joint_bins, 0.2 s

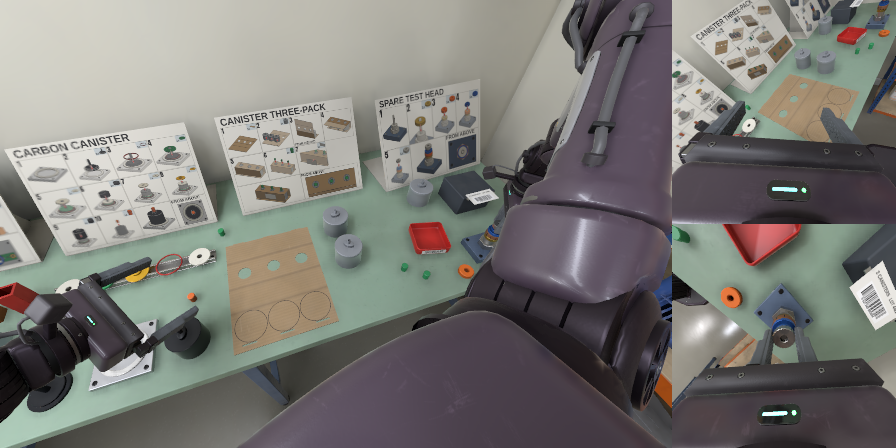R joints -32 134 -64 93 15 33 -96, 212 -674 111, 0 0 -100, 53 -85 0, 30. L joints 27 62 -34 127 -41 -1 -137, 456 49 238, 37 -81 -45, -91 -22 -34, 110. Torso joints 825. Base. Camera 116 -50 652, 51 -40 -76, -61 -79 0

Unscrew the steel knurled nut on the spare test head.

109 135 126 127 151 123 59 0 128 128 128 128 128 128 128 255 128 128 128 128
